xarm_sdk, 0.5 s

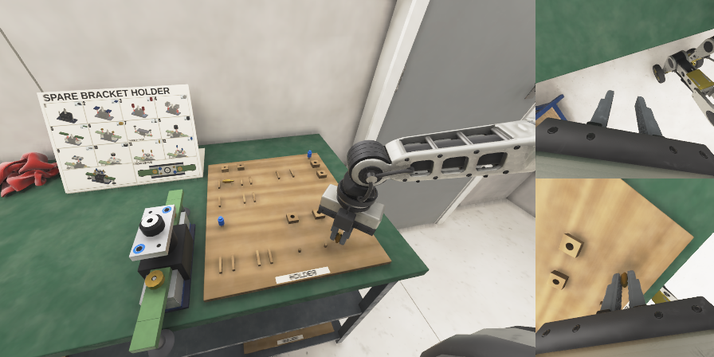R 325 -279 849, 0 0 -100, -81 -59 -1, 11. L 291 435 978, -1 0 -100, -62 -79 0, 36. Base. Head -20 40. Camera 120 -29 1259, 72 -26 -65, -34 -94 0
right.set_servo_cartesian([324.6, -279.2, 849.4, -179.7, 0.1, -53.7])
right.set_gripper_position(88)
left.set_servo_cartesian([291.2, 435.3, 978.4, 179.7, 0.3, -38.1])
left.set_gripper_position(278)
base.move(0.0, 0.0, 0.0)
head.move(-20.0, 40.2)

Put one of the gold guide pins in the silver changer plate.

right.set_servo_cartesian([324.3, -279.4, 866.9, -179.8, 0.1, -53.7])
right.set_gripper_position(0)
left.set_servo_cartesian([291.4, 435.4, 978.6, 179.7, 0.3, -38.1])
